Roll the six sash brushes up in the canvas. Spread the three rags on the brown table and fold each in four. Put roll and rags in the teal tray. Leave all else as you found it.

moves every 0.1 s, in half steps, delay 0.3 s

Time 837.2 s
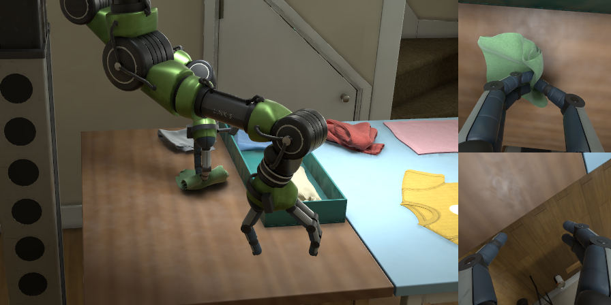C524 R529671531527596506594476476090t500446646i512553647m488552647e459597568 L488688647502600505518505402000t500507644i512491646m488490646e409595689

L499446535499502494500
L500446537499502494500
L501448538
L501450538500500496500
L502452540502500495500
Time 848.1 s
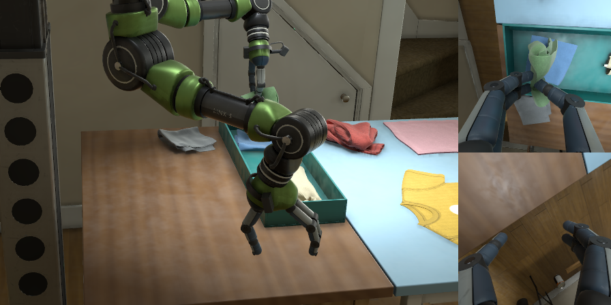C524 R529671531527596506594476476090t500446646i512553647m488552647e458597568 L522662731504600509516508402000t500507644i512491646m488490646e446595695

hold
hold
hold
hold
hold
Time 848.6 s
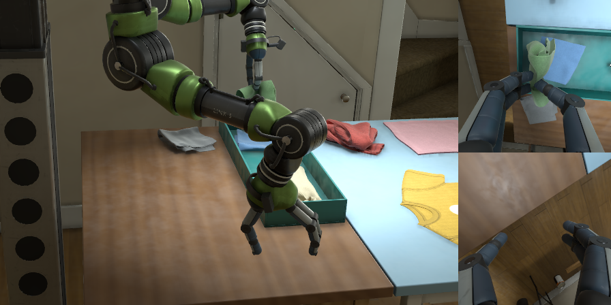C524 R529671531527596506594476476090t500446646i512553647m488552647e458597568 L521661736504600508516507402000t500507644i512491646m488490646e447594697

hold
hold
hold
hold
hold
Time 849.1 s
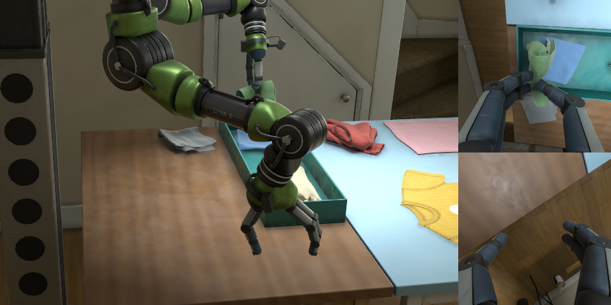C524 R529671531527596506594476476090t500446646i512553647m488552647e458597568 L521661736504600508516507402000t500507644i512491646m488490646e447594697

hold
hold
hold
hold
hold
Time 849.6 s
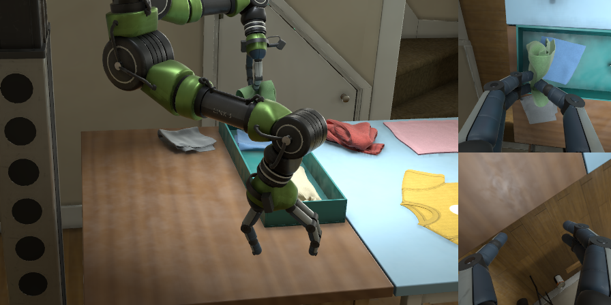C524 R529671531527596506594476476090t500446646i512553647m488552647e458597568 L521661736504600508516507402000t500507644i512491646m488490646e447594697

hold
hold
hold
hold
hold
L499508498
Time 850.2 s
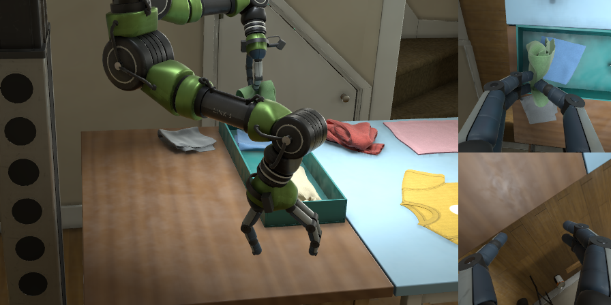C524 R529671531527596506594476476090t500446646i512553647m488552647e458597568 L521661736504600508516507402000t500507644i512491646m488490646e447594697

L498518497503500501500
L499524494
L500526488503500501500
L503522485503500501500
L503520480504500500500
L502516478
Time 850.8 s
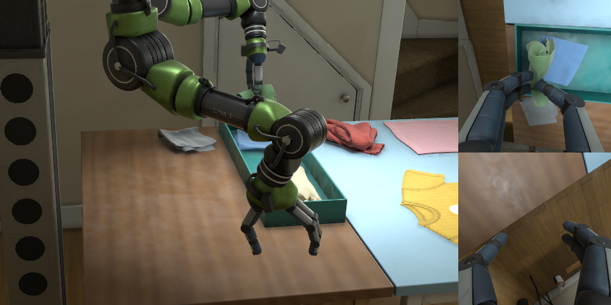C524 R529671531527596506594476476090t500446646i512553647m488552647e458597568 L521665735503600509516509402000t500507644i512491646m488490646e447594697

L502514476503500501500
L504510475503500501500
L503510473503500501500
L503508473503500501500
L503508473503500501500
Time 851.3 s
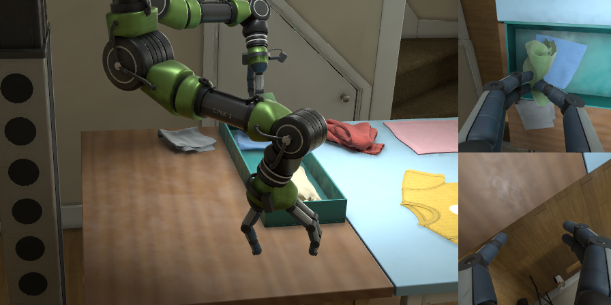C524 R529671531527596506594476476090t500446646i512553647m488552647e458597568 L522668731503599511516511402000t500507644i512491646m488490646e447595695

L503506473503500501500
L503506473503500501500
L502504476503500501500
L504506479503500501500
L503508477504500503500
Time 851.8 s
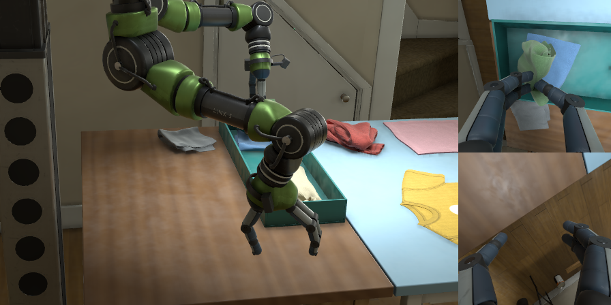C524 R529671531527596506594476476090t500446646i512553647m488552647e458597568 L523671724502599514516514402000t500507644i512491646m488490646e445595692

L504512475504500503500
L504516470505500502500
L505518472507500501500
L504520470506500503500
L503520473506500503500
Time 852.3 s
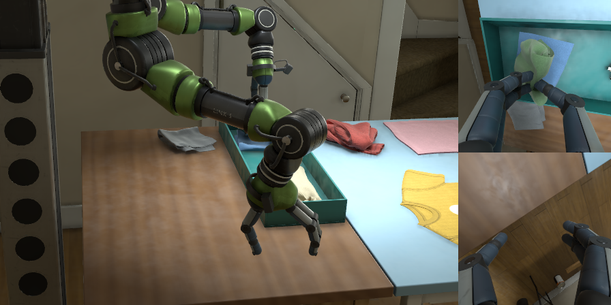C524 R529671531526596506594476476090t500446646i512553647m488552647e458597568 L524673719500598517516517403000t500507644i512491646m488490646e445595691

L502514483
hold
L499500498
hold
hold
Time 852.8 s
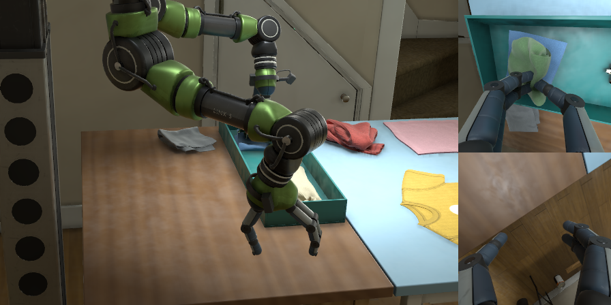C524 R529671531526596506594476476090t500446646i512553647m488552647e458597568 L525677714498598521516521404000t500507644i512491646m488490646e446595689

hold
L500502496502500499500
L500508491503500501500
L500514484505500502500
L502518478505500502500
L503522477508500502500
L503524477
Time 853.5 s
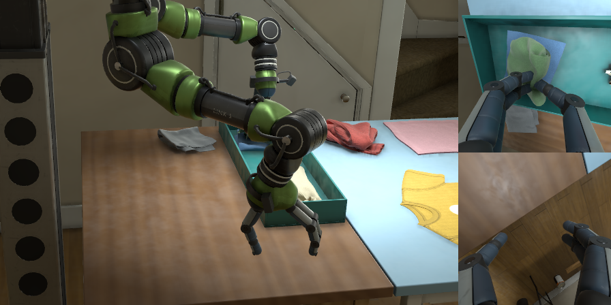C524 R529671531527596506594476476090t500446646i512553647m488552647e458597568 L526678713498597522516522404000t500507644i512491646m488490646e446596689

L505524476507500501500
L502524476507500501500
L503524477508500502500
L502524476505500502500
L503524477505500502500
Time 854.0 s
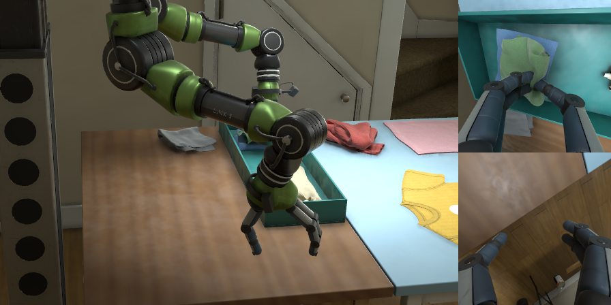C524 R529671531526596506594476476090t500446646i512553647m488552647e458597568 L527684708496596528515529405000t500507644i512491646m488490646e447595688

L502524476505500502500
L503524477507500501500
L502522476
L503516480504500500500
L500512484
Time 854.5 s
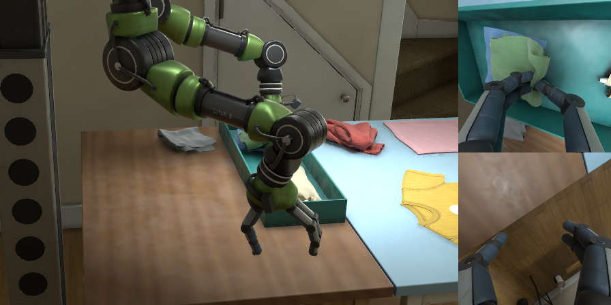C524 R529671531527596506594476476090t500446646i512553647m488552647e458597568 L528689703495594533515533407000t500507644i512491646m488490646e450595687

L500506491
hold
L499500498500500500500
hold
hold
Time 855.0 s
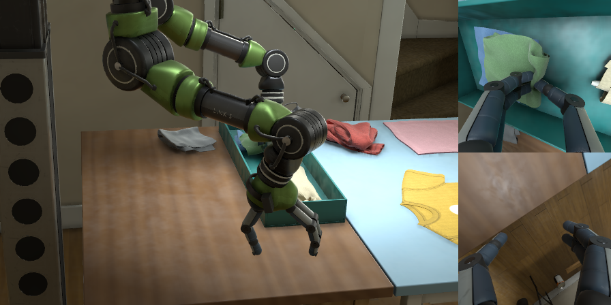C524 R529671531526596506594476476090t500446646i512553647m488552647e458597568 L528692699495593535515536408000t500507644i512491646m488490646e452594686

L498498501
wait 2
Lt500492496i500508497m500507497
L499498498t500500499i500500499m500500499
Lt500513501i500489500m500489500
L500498496t500520502i500483501m500484501
L500498496t500518502i500484501m500485501
Li500491501
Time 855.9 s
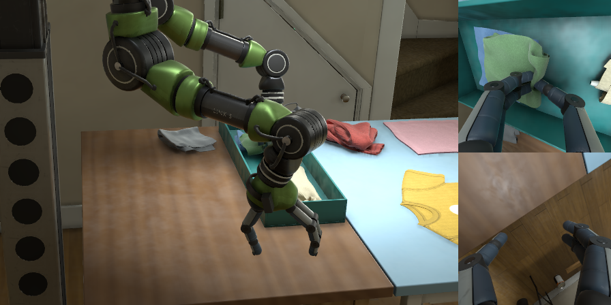C524 R529671531527596506594476476090t500446646i512553647m488552647e458597568 L528692699494593535515536408002t500508644i512490646m488489645e453594686

L499498498
L499498498i500499500
L500498496
hold
L500498496
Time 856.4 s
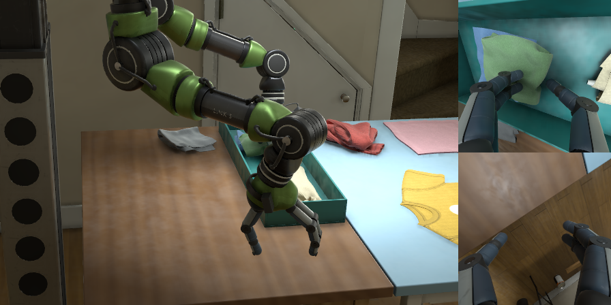C524 R529671531527596506594476476090t500446646i512553647m488552647e458597568 L529692698494593536515536408037t500528646i512474647m488473646e453594686

hold
L498498497
L498498497
hold
hold
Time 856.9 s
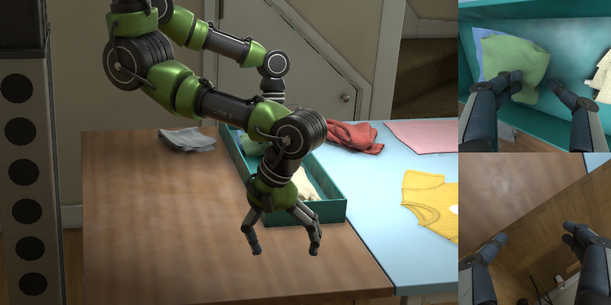C524 R529671531526596506594476476090t500446646i512553647m488552647e458597568 L529692697494593536515536408038t500528646i512473647m488473646e453594685

hold
L499492498499500498500
L498484497498500497500
L497474495494502494500
L496466493491502492500
L499460494488504491500
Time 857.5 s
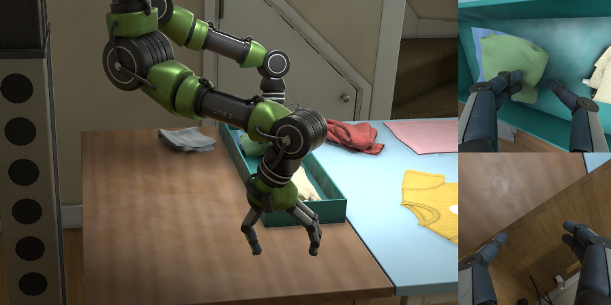C524 R529671531526596506594476476090t500446646i512553647m488552647e458597568 L529691697495593535515536408038t500528646i512473647m488473646e452594685

L497460495487504489500
L497460495485506490500
L494462494485506490500
L495466496486506492500
L496476497489504492500
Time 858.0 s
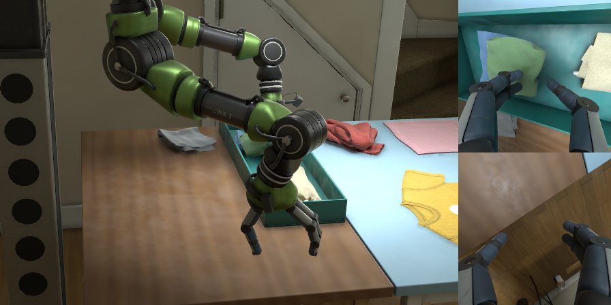C524 R529671531527596506594476476090t500446646i512553647m488552647e458597568 L529684695501596529515528405038t500528646i512473647m488473646e445596685

L497484499
hold
hold
hold
L486494512496498497500t500496500i500504500m500504500
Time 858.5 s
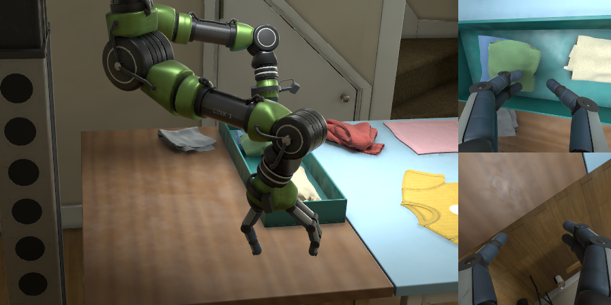C524 R529671531527596506594476476090t500446646i512553647m488552647e458597568 L529677694508598519513518403038t500528646i512473647m488473646e440597685

L471486526494496497500t500497500i500502500m500502500
L446480542490492494500t500493498i500505499m500505499
L427478555490488494500t500498500i500501500m500501500
L415482562488484495500t500495498i500504499m500504499
L411486562489484497500t500502501i500500501m500500501
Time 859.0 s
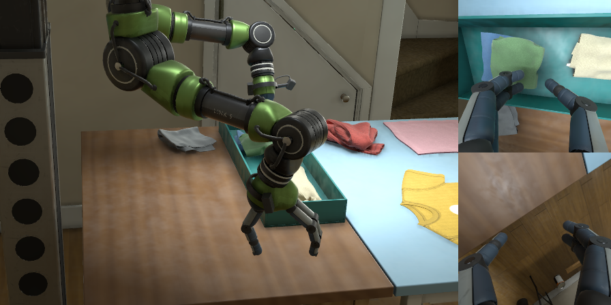C524 R529671531526596506594476476090t500446646i512553647m488552647e458597568 L524675697510598516515515402031t500524645i512476646m488476646e435597684

L410492560488484500500t500502501
L410496560488484500500i500499500
L409500558489482501500
L408504557489482501500
L408508557490484503500
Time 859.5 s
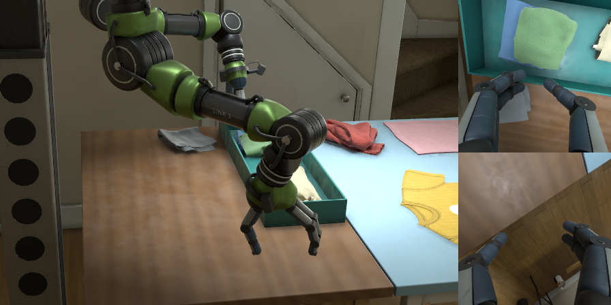C524 R529671531527596506594476476090t500446646i512553647m488552647e458597568 L505673711511599508527504404030t500524646i512477647m488477647e423597679

L408514557491484505500
L410520556491482505500
L410528553492482507500
L413538549491482508500
L417546544491484508500
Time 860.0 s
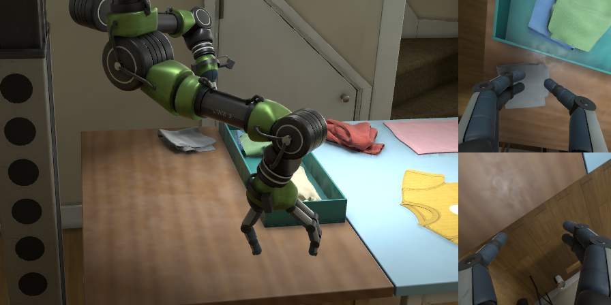C524 R529671531527596506594476476090t500446646i512553647m488552647e459597568 L485675723509600500540497408030t500524646i512477646m488477647e421597674

L434550533493488508500
L454546524495490507500
L476530511
hold
L496502500
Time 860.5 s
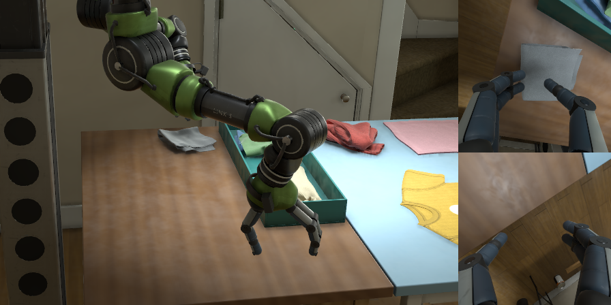C524 R529671531527596506594476476090t500446646i512553647m488552647e459597568 L469684732505600494550493414030t500524646i512477646m488477647e425597677

hold
hold
L497506499
L498512501
L498520501503500501500
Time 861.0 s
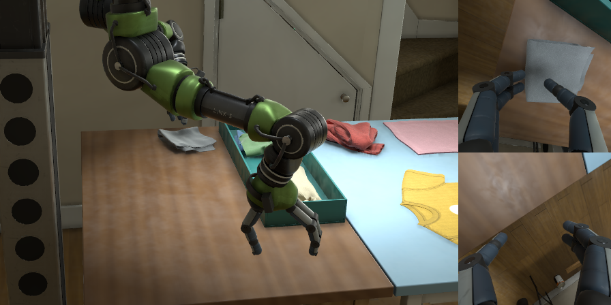C524 R529671531527596506594476476090t500446646i512553647m488552647e459597568 L467686732504600494552493415030t500524646i512477646m488477647e426597678

L498526501
L497530499504498503500
L496530500
L497530502504498503500
L497530502
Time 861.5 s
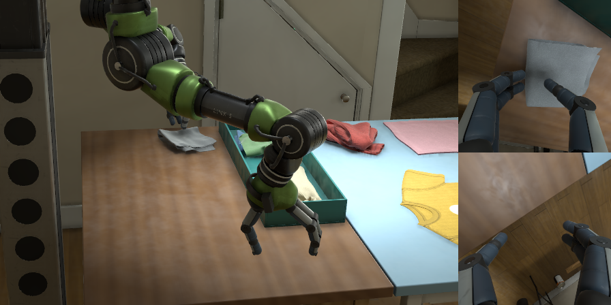C524 R529671531526596506594476476090t500446646i512553647m488552647e459597568 L467691732503600495552495415030t500524646i512477646m488477647e426597679

L498526501503498501500
L498520501
L497510499
hold
hold
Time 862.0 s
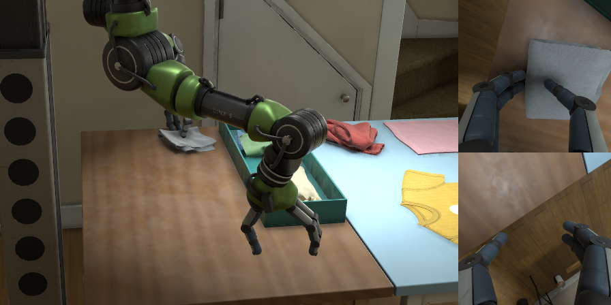C524 R529671531526596506594476476090t500446646i512553647m488552647e459597568 L467697733502600497553497415030t500524646i512477646m488477647e427597682

hold
L498504501501500502500t500495500i500504500m500506500
hold
Li500504500
Lt500501500i500504500m500506499
Li500504500m500506499
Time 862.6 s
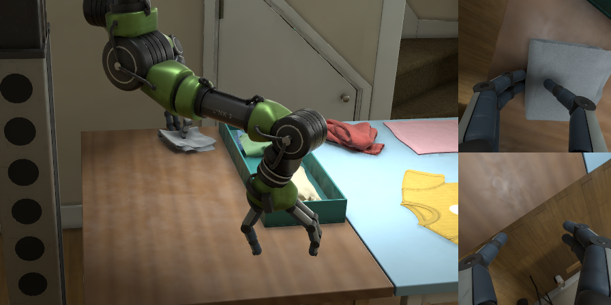C524 R529671531527596506594476476090t500446646i512553647m488552647e459597568 L467697733502600497553497415024t500522645i512480646m488480647e427597682

Li500504500m500505500
Li500504500m500504500
Li500504500m500504500
Li500504500m500505500
Li500504500m500505500
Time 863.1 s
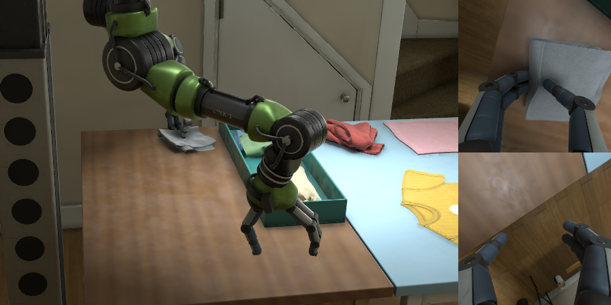C524 R529671531527596506594476476090t500446646i512553647m488552647e459597568 L467697733502600497553497415018t500522645i512485646m488487647e427597682

Li500504500m500505500
Li500504501m500506500
Li500505500m500506499
L497504499i500505500m500507500
Li500506499m500506499
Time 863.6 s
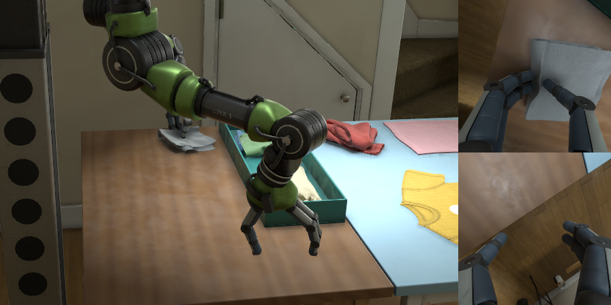C524 R529671531527596506594476476090t500446646i512553647m488552647e459597568 L467697733502600497553497415013t500522645i512490647m488493647e427597682

Li500506499
Li500501499
Lt500495499i500504498m500506497
Lt500490497i500507496m500510495
Lt500487496i500509496m500511495
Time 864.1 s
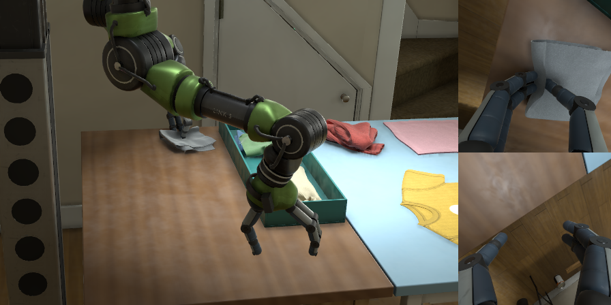C524 R529671531527596506594476476090t500446646i512553647m488552647e459597568 L467697733502600498553497415008t500522645i512496646m488498647e427597682

hold
hold
Lm500510495
Li500507497
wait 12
Lt500493498i500504498m500506497
L499500498t500498499i500494500m500494499
Lt500504501i500482501m500481500
L497498499t500507502i500479502m500478501
L497496499t500508502i500483501m500482501
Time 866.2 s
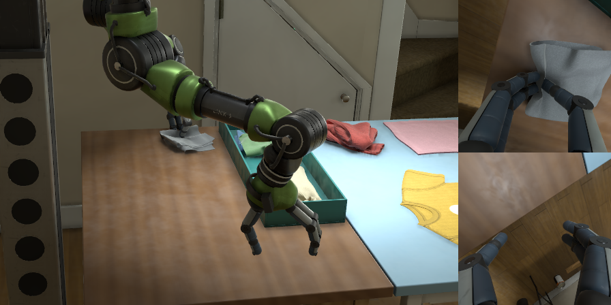C524 R529671531527596506594476476090t500446646i512553647m488552647e459597568 L467697733501600498553497415001t500518644i512499645m488500646e427597682

L497496499t500507502
Lt500505502i500497500
Lt500504501m500499500
hold
hold
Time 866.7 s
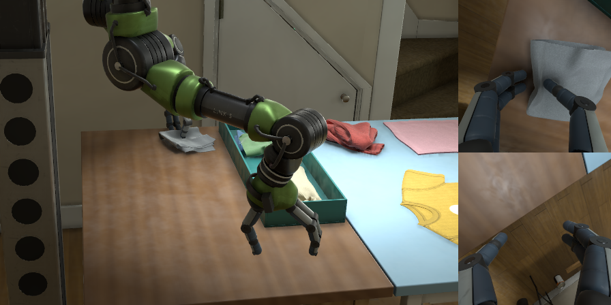C524 R529671531526596506594476476090t500446646i512553647m488552647e459597568 L467697733501600498553497415030t500524645i512477646m488477646e427597681

Lt500501500
Lt500499500
hold
Lt500498500
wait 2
L498492501502502499500t500499500
L498486501501506497500
L497476499502510495500
L496470497502514495500
L497468499503518494500
L498470501503520494500
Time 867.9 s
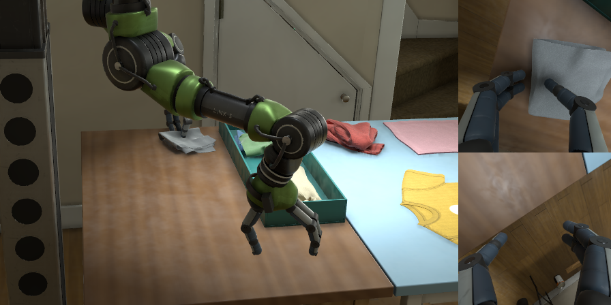C524 R529671531527596506594476476090t500446646i512553647m488552647e459597568 L467695733502600498551497414030t500525646i512477647m488477647e427597680

L499474498504522491500
L499478498504524491500
L497480499505528493500
L498482501505530493500
L497484499507532492500
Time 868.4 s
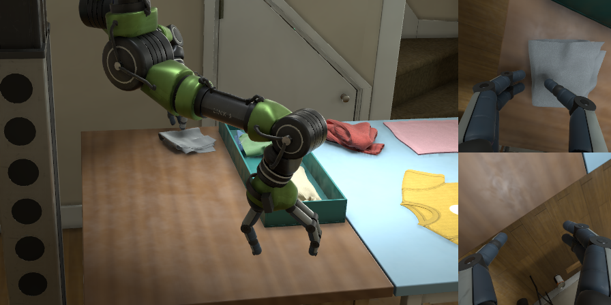C524 R529671531526596506594476476090t500446646i512553647m488552647e459597568 L467689733508600500538497408030t500524646i512477647m488477647e425597677

L499486498507532492500
L499488498507534492500
L499492498507534492500
L497492499508536493500
L497494499509538492500
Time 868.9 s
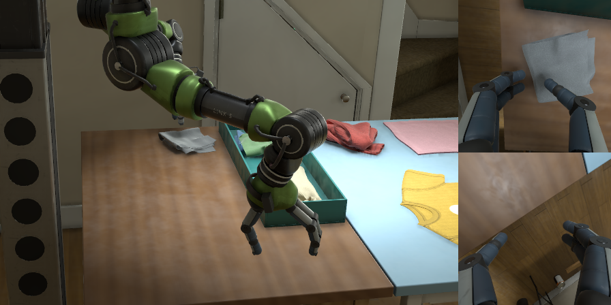C524 R529671531526596506594476476090t500446646i512553647m488552647e459597568 L467685733514599502518500402030t500524646i512477647m488477646e425597676

L497494499510538494500
L498496497510538494500
L499496498510540494500
L499498498510542494500
L497500499511542496500
